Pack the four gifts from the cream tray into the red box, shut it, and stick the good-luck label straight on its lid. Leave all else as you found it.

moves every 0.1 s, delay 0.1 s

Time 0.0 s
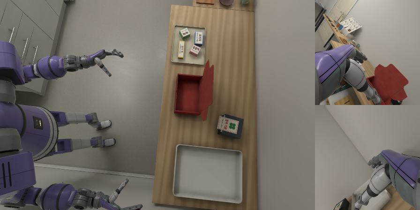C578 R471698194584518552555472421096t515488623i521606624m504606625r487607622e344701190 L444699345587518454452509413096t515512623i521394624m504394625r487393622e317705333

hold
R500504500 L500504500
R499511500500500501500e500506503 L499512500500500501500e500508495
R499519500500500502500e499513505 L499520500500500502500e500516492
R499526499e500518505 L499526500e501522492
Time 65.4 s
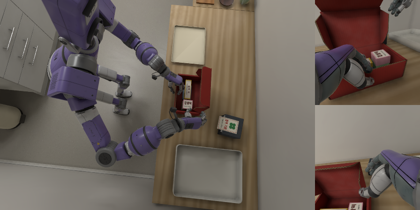C578 R548709286529573562594490468048t515515624i521579626m504578625r488579621e444698235 L526747323512584447403521511018t515471624i524438625m506438625r490459563e455741408

R520468520495486495500 L512475535497497508500t500512500i500488500m500488500r500500502
R522476533495490496500 L517485547496496512500t500516500i500484500m500484500r500499499e511488529
R522486542496496497500 L519495551495496513500t500513500i500487500m500487500e508487533
R522491547498499497500 L522499553495495513500i500492500m500492500
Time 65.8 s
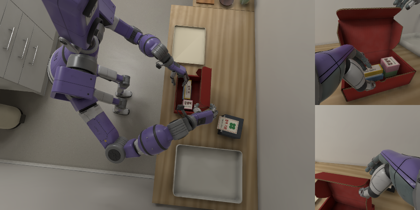C578 R554697291522575562598483487048t515515624i521579626m504578625r488579621e456694241 L529737333507583445401514508038t515480624i524427626m506426625r490460567e460737415

R520493546499500497500 L524502547496496512500
R517494540499501498500 L528504527497497508500
R514496532499501498500 L529506507499499504500t500501500
R508498517499500499500 L518505497
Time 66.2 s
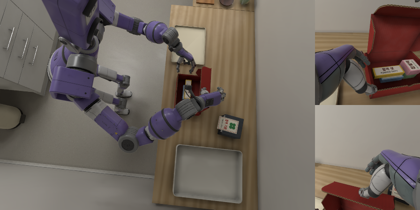C578 R564693313523576560597479490049t515515624i521579626m504578625r488579621e469694253 L540737354496579439400495501059t515490624i524416626m506416625r490460566e463732424

L507502498
hold
hold
R498507500 L499507498500499500500
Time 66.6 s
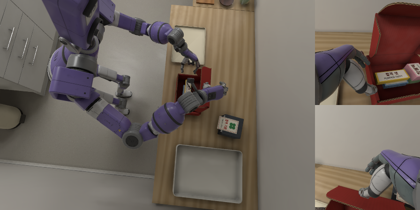C578 R566692317524577560597478490049t515515624i521579626m504578625r488579621e472694256 L545739353495579439400494501060t515491624i524416626m506416625r490460566e466730422

R496512501e494504495 L498513497
R494515501 L499514497
R492514501 L500510499
R485515502
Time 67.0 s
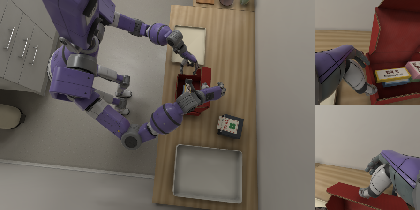C578 R564696317524577560597477490049t515515624i521579626m504578625r488579621e470695254 L545742353495579439400494500060t515491624i524416626m506416625r490460566e464732422

R478514502500500501500 L499505499
R472517503500500502500 Lt497499500
R470519504
R471523504501499502500 Lt496498500
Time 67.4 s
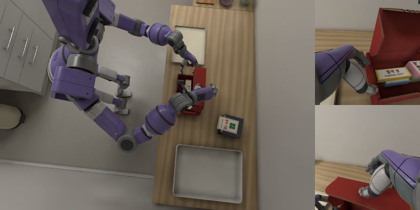C578 R555702318524577559597478489047t516516624i521579626m504578625r488579621e464700250 L545743353495579439400494500060t517492624i524416626m506416625r490460566e464732422

R473525503500499502500t498498500
R474528503500500498500 Lt496498500
R476528503499500494500t498498500 Lt496498500
R477527502499500490500 Lt495498500
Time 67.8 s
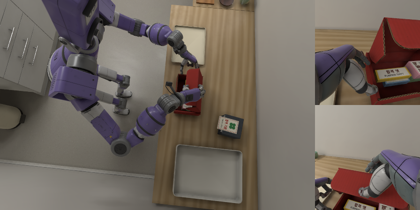C578 R543712320524577560597478490048t516516624i521579626m504579625r488580621e455705246 L545743353495579439400494500060t517491624i524416626m506416625r490460566e464732422

R481524502499500489500t498499500
R489516501499500492500r500498500
R497507501t498501500e494502498 Lt495498500
Rt499502500i500499500r500499500e500497498
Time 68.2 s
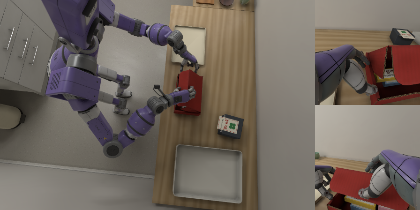C578 R536721320534574558593465490051t515513624i521579626m504579625r488580621e444712244 L544743353495579438400494500060t516491624i524416626m506416625r490460566e464732422

Rt500507500i500496500m500498500 Lt494498500
R501503500500500500500t501512499i500494499m500497499r500499500
R497509500499500494500t501513498i500494499m500496499
R494516501499500488500t500507499i500498500m500498500
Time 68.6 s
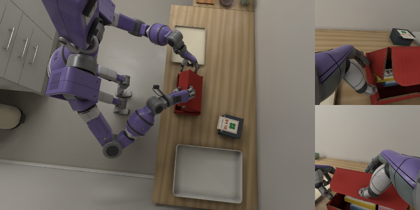C578 R536721320534574558593465490047t515515624i521576626m504578625r488580621e443712243 L545743353495579439400494500060t515491625i524416626m506416625r490460566e464732422

R496522501499500487500i500498500m500496500
R502524500499500489500t499501500
R506523499499500493500t499500500i500499500m500498500
R506522499i500501500
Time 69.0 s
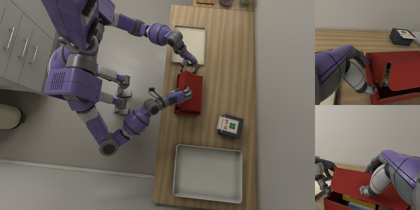C578 R534728321546568558586450491037t516521624i521572625m504575625r488579621e435720246 L544742353495579438400494500059t515490625i524416626m506416625r490460566e464732422

R502519500499501498500t499500500
R497517500499501497500t499500500 Lt496499499
R496513501500500501500i500501500m500500501
R497510501501500506500
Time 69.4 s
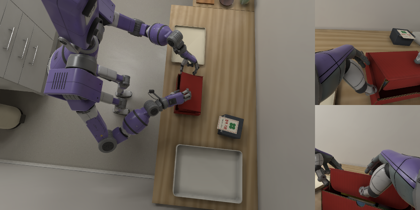C578 R534735321549566557583445491042t516518624i521573625m504576625r488580621e431725249 L544743353495579439400494500059t515490624i524416626m506416625r490460566e464732422

R499506500502500511500t500503500r499500500 Lt496499500
R500504500502500514500
R501502500502500515500r499500500
R502503500502500515500m500498499
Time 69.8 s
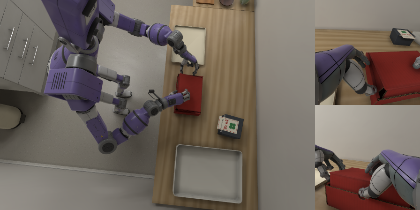C578 R533737321540571558590457491045t515515624i521573625m504576626r488582621e434721247 L544743353495579439400494500060t515491624i524416626m506416625r490460566e464732422

R502504499502500515500
R502505499501500514500
R502507500501500511500r500500501
R501508500501500507500t500499500i500504500m500504500 L500503500t497501500i500497500m500497500
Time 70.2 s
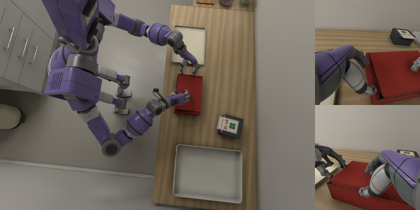C578 R532739321525576559597476490042t515517624i521573625m504574625r488583621e440716245 L545743353495579439400494500060t515491624i524416626m506416625r490460566e464732422

Rt500497500i500505500r500495500 L500494501t497503500i500496500m500496500
R501501500r500493500 L501484502t499497500i500503500m500503500
R500491500500500501500r499492500 L508479499501503495500t502493500i500510500m500511500
R501480499499500500500e507489495 L516482495503506491500t503489500i500511500m500512500
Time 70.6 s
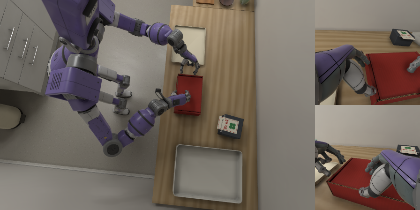C578 R533740321521577560598482490047t515516624i521578625m504578625r488583622e442715245 L545740353495579439400494500063t512492624i524414626m506414625r490460566e465731422

R509473493496501496500r499498500 L522490490505508489500t502494500i500501500m500502500
R516477486492502493500r500502500 L524496487505508488500t502481497i499507499m500507498r500500498
R518484484490502492500 L522499486505508488500t500499500i500503500m500502500r499500500
R517491485491502493500 L519499488504507490500t500494499i500507499m500506499r500500499
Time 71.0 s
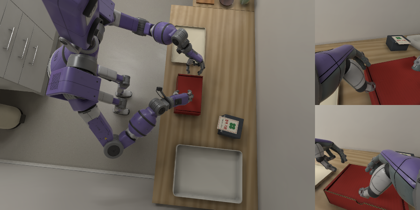C578 R536732318525580555597477490048t515515624i521578625m504578625r487577622e445711243 L553735350500583444401508511041t515479624i524423625m506424625r490460566e472727420

R510497491494502496500 L511500494502504494500t499507501i500499500m500499501r500500501
R504499497498501498500 L505500498t500504501
L500500500500500499500
hold
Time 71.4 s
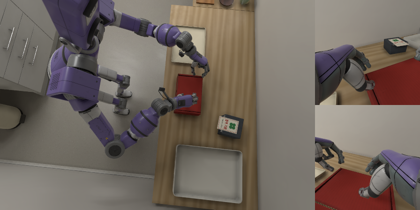C578 R541729313532582547595469490048t515515624i521578625m504578625r487578622e446710244 L559735347505585447403516518038t515479624i523426625m506427625r490460566e475725417

R501501499499500500500t500503500i500498500m500497500r500497500
R508503493497503498500t500508500i500492500m500492500r500491500
R515505486493506495500t500512500i500488500m500489500r500489500
R522507480491508493500t500509499i500495500m500498500r500496500
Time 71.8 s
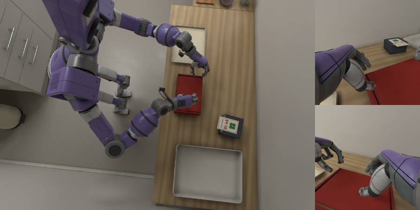C578 R542730312534583545594468489042t515518624i521576625m504575625r487575622e447710244 L559735347505585447403517518040t515481624i523426625m506426625r490460566e475725417

R525507477489509491500t500499500m500499500r500498500
R526508476489509491500t500501500i500498500m500497500r500498500
R527509476488509491500t500509498i500493499m500496499
R527509477488510491500t502526492i500485496m500492497e508510514
